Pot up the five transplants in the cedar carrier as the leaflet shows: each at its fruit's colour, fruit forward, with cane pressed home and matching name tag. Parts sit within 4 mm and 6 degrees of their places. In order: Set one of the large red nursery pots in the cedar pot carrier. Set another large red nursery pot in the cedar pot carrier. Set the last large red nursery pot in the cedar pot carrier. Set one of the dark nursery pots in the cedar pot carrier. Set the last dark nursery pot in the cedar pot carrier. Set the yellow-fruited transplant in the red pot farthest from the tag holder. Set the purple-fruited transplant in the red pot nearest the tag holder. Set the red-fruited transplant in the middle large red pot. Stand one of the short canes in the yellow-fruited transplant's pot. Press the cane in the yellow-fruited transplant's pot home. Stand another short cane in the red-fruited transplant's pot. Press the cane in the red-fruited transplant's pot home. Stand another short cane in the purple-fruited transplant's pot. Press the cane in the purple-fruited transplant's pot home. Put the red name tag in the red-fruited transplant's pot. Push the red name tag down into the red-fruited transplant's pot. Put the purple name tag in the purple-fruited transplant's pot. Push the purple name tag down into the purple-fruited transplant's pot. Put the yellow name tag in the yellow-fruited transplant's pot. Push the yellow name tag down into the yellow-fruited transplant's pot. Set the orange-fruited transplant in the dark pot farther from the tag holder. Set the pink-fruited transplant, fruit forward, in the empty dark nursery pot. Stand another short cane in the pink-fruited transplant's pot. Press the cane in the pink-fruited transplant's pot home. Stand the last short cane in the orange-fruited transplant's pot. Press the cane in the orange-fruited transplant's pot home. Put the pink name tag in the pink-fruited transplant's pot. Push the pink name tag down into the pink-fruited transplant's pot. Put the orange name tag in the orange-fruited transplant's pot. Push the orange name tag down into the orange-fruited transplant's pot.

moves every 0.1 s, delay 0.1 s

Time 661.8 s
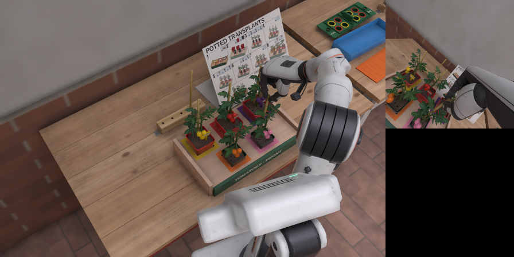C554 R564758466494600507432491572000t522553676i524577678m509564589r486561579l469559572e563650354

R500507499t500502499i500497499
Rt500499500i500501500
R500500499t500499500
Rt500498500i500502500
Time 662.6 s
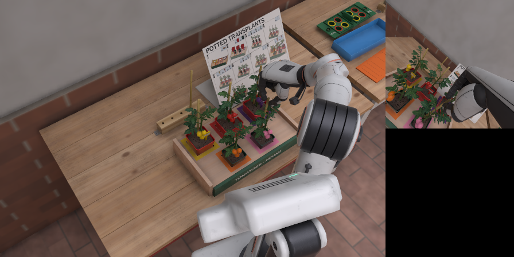C554 R564762466494600507432491572002t522549676i523581678m509564589r486561580l469559573e563651356

Ri499511500m500499506r500495507l501499504
Rm499499509r500496506l501498507
Rm499500508r500499506l501499506
R500498499r500501504l501498504
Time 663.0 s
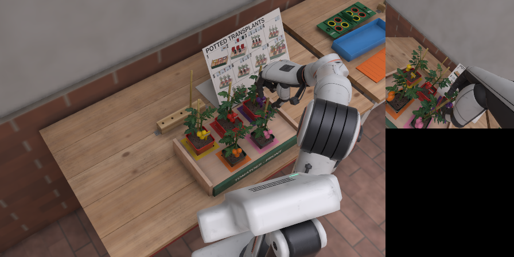C554 R564762466494600507432491572022t522536676i522597678m509561600r486557590l469556581e563651356

R500492499r500500503l501500502
R500486499
R502485497
R504487495
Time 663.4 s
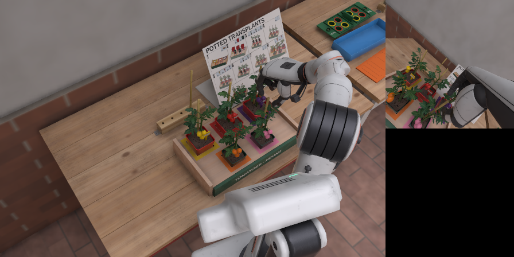C554 R564759466494600507432491572023t521536676i522598678m509562605r486557593l470555584e563651355

R506492492
R508497490
R508499489m500500501
R508501490
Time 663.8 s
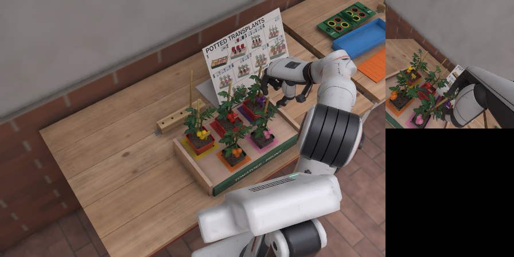C554 R567756463494600508432490573023t521536676i522598678m509562605r486557594l470555584e563650352

R506505493
R502509496
R500511499
R500513499
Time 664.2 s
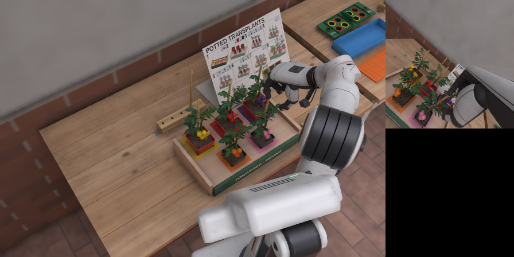C554 R569757460493599508432490572022t521535676i522597678m509561605r486557594l470555584e563649351

hold
R501512498
Ri499501501
hold
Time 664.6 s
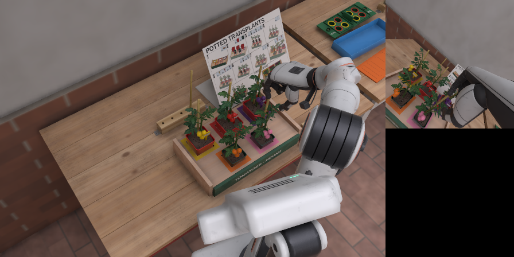C554 R569758461492599510432488572022t521535676i522597677m509562605r486557594l470555584e563649351

R500511498
hold
R500510498i500500501
R500503499
R499495500t500502501i500499501
R494494508t500507500i500492500
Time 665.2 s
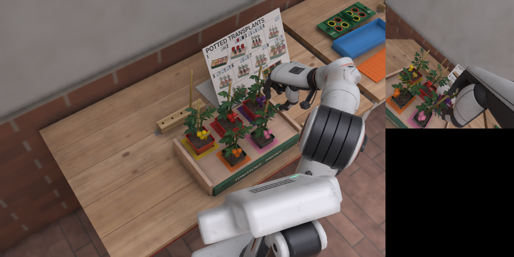C554 R569758460493599509432488572023t521535676i521598678m509562605r486557594l470555584e563649351

R488496515t500512500i501487499
R488503515t500512500i501486500
R491509511t500510500i501494500
R495514505t500503500i501494500
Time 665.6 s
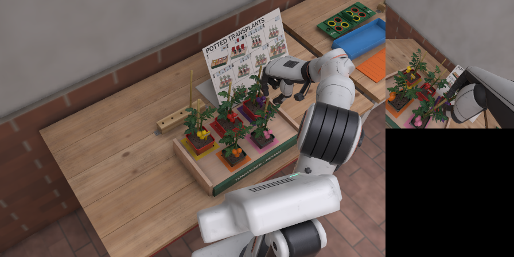C554 R566757465494600507432491572006t522547677i522586678m509562606r486557594l470555584e563650354

R499514501i500498500
R500509499t500502499i500494499m500500499r500500499
Rt500502500i500499500m500501500r499500500
Ri500497499m500500499
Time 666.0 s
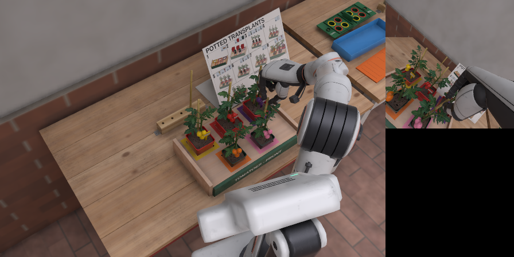C554 R564763467494600507432491572000t522551676i523580678m509562605r486557593l470555584e564651357

Rt500505498i501495498m500500498r500501498l500500498
Rt501509497i502490497m500500495r500500496l501500496
Rt500508498i501493498r500500496
Ri501493498m500500495r500500496l501501496
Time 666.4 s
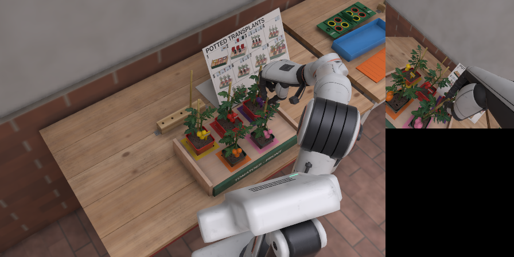C554 R564763467494600507432491572000t522553676i523577677m509562603r486557591l470556582e564651357

Rm500500496r500501496l501501496
Rt501508498i501492498m500500496r500501496
Rm500500496r500501496l500501497
Ri501493498m500500496r500501496l500501497
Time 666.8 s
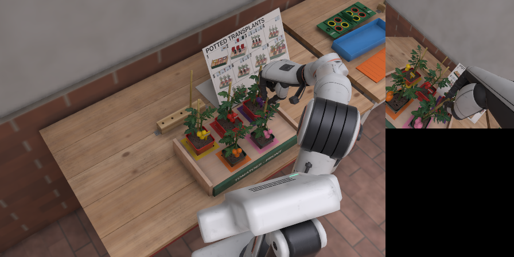C554 R564763467494600507432491572000t521553676i523577678m509562596r486557585l470557577e564651357

R500498499t501506498i501495498m500500496r500501496l500501497
R500496499t501504499i501497499m500501497r499502498l500501498
R500495499t500503499m500500499r499502500l500501500
R500495499t500503499i500498499m500500502r500501502l500500502
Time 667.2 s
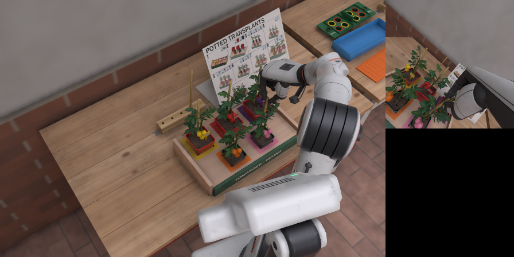C554 R564762467494600507432491573000t522552677i523577678m509563592r486559581l469558574e564651357

Rt500502499i500498499m500499504r500499504l501499504
R500498499i500499500m500499505r500499504l501498504
Rt500502500m500499504r500499504l501499503
Rt500501500m500500504l501499503
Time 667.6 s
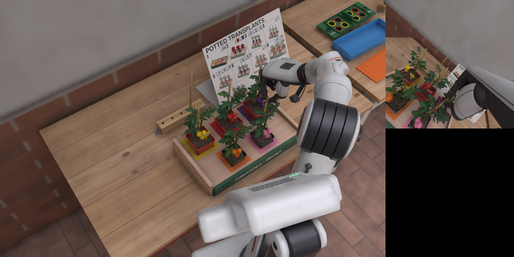C554 R564761467494600507432491573000t522553676i523578678m509562597r486559586l470557578e563651356

Rr500499502
Rt500501500m500500502r500500502l500500502
Rm500500502r500500502
Rl500500501
hold
Ri500499500m500500501
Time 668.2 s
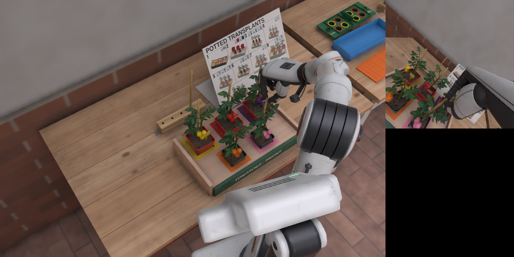C554 R564761467494600507432491572000t522553676i523577678m509562601r486558590l470556581e563651356

R499493499
R499483499i500500499m500500499
R492478507t500499500i500501500m500500499
R479482520t500497500i500505500m500499500
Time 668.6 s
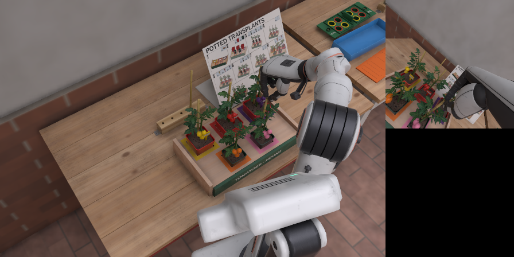C554 R564758467494600507432491572000t522554676i523576678m509562602r486558590l470556581e563651355

R468490530t500491500i499510500m500500502r500500502l500500502
R463495535t500487500i498514500m500500503
R462498536500500500500t500485500i498516500m500500503r500500502
R461498536t500491500r500499502l501499501
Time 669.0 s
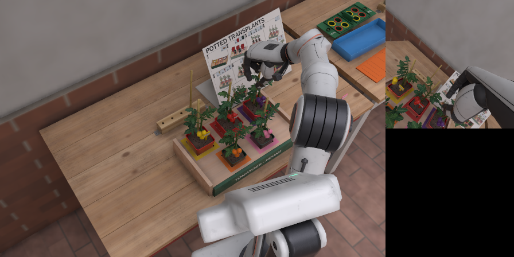C554 R550753481495600506432492572011t522543676i522589678m509562604r486558592l469556583e561652361

R461499537501500500500
R462499537l501500501
R461499537
R461500536
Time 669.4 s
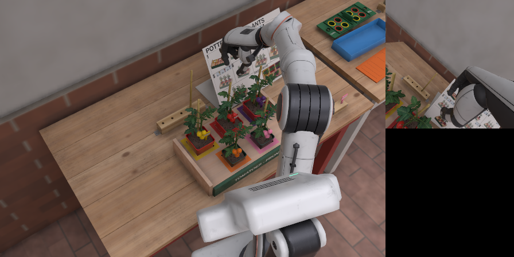C554 R535753495495600504431493572022t521536676i522597678m509561605r486557593l470555584e557659374

R462504535
R464509534501500500500
R470512529
R479512520
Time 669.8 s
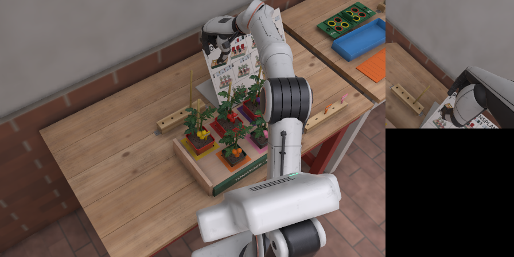C554 R517756512496600503431495572022t521536676i521597678m509561605r486557594l470556585e551669387

R488507511
R495502504
hold
hold
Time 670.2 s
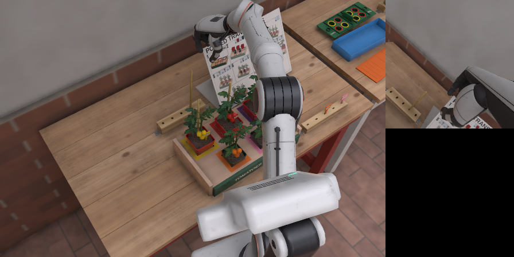C554 R512759517496600504431494572022t521536676i521597678m509561605r486557594l470556585e549674393

hold
hold
hold
hold
R491500491
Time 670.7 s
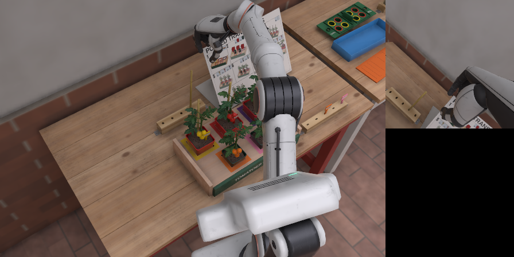C554 R512759517495600505431493572022t521536676i521597678m509561605r486557594l470556585e549674393

R481501483
R473502477
R472505475t500503500i500498500
R479512480t500508500i500493500
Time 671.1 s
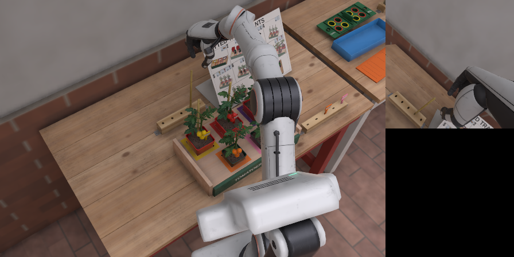C554 R505760511495600505431493572022t521536676i521597678m509561605r486557594l470556585e546670388

R488519488t500512500i501489500
R495522495t500511500i501489500
R498519498t500506500i501492500
R500510499t500502499i500497499r500500499l500500499
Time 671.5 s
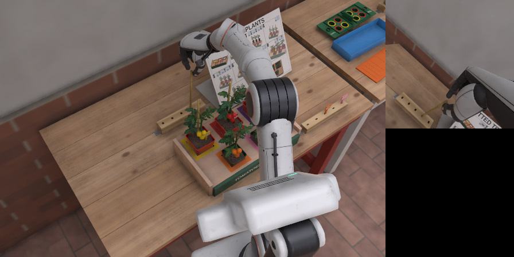C554 R498768505496600505431493572003t522549677i523585678m509561605r486557594l470556585e544668386

Rt499500500i500499500r499500500l500499500
R501498499t500499500l500499500
Rt500503499i500496499m500500499r500500499l500500499
Rt500501500i500499500m500500501r501500500l500501500
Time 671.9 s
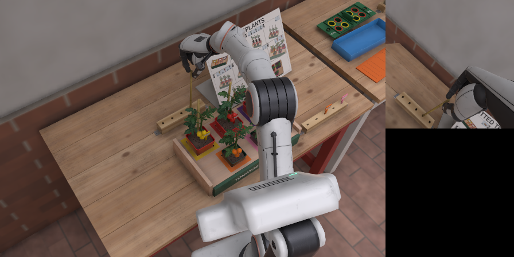C554 R498770505496600505431493572002t521549676i523583678m509561605r485557593l470555584e544669387

Rt500503501i500497501r500500501
hold
Rt500504500i501495500
Rt500506500i501493500
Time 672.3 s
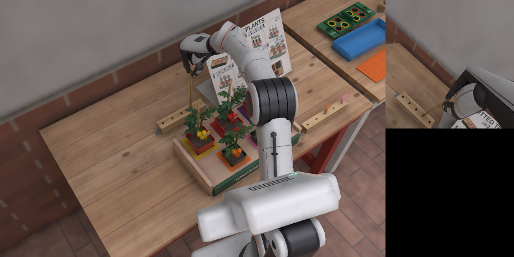C554 R498770505496600505431493572000t522552677i523580679m509561606r486557594l469556585e544669387

Rt500503499i500497499
Rt500506498i501493497m500500497r500501498l501500498
Rt501511496i502489495m500499495r500500496l501501496
Rt502515495r500500496
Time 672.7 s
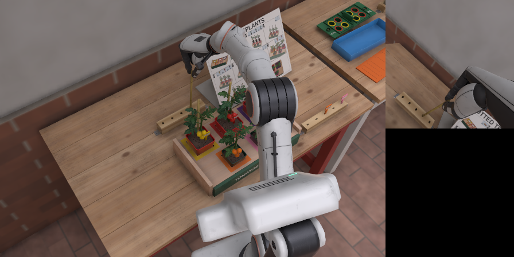C554 R498770505496600505431493572000t521551677i523575679m509561604r486557593l470556583e544669387

Rt502518495i502488495m500500495r500500496l501501496
Rt501515496i502486496m500500495r500500496l501501497
Rm500500495r500501496l501501497
Ri503484495m500500496r500501496l500501497
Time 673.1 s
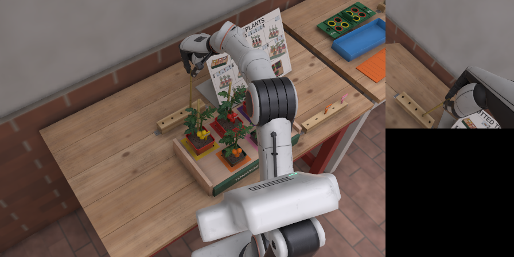C554 R498770505496600505431493572000t521555677i523579679m509561597r486557587l470558578e544669387

Rt502513496m500500496r500501496l500500497
R501497499m500500496r500501496l500501497
R501487499
R501476499t502514496m500502498r500501497l500501497
